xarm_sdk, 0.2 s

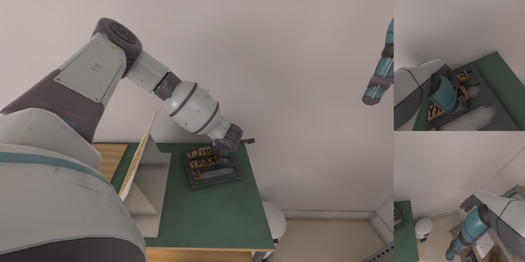R 597 76 1374, 0 0 -100, 100 0 0, 119, tips 21 -14 152, 30 130 154, 6 130 155. L 641 464 868, 0 2 -100, -45 -89 -2, 21, tips 22 -29 153, 23 -85 155, 9 -56 78. Base. Camera 151 65 1496, 53 60 -60, 75 -66 0
right.set_servo_cartesian([596.7, 76.0, 1373.7, 179.9, 0.2, 90.0])
right.set_gripper_position(850)
right.move_thumb(21.3, -13.6, 151.9)
right.move_index(29.9, 129.6, 153.6)
right.move_middle(5.7, 130.3, 154.5)
left.set_servo_cartesian([641.4, 463.9, 868.2, -179.0, 0.7, -27.0])
left.set_gripper_position(149)
left.move_thumb(21.9, -29.2, 153.2)
left.move_index(23.0, -84.7, 155.0)
left.move_middle(9.0, -56.3, 78.2)
base.move(0.0, 0.0, 0.0)

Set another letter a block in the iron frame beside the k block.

right.set_servo_cartesian([596.9, 75.9, 1373.6, 179.9, 0.2, 90.0])
right.move_thumb(21.2, -13.5, 151.9)
right.move_middle(5.7, 130.2, 154.5)
left.set_servo_cartesian([638.4, 465.2, 864.2, -179.0, 0.8, -27.1])
left.set_gripper_position(147)
left.move_thumb(21.9, -28.2, 153.2)
left.move_index(23.2, -83.5, 155.0)
base.move(0.0, 0.1, 0.0)
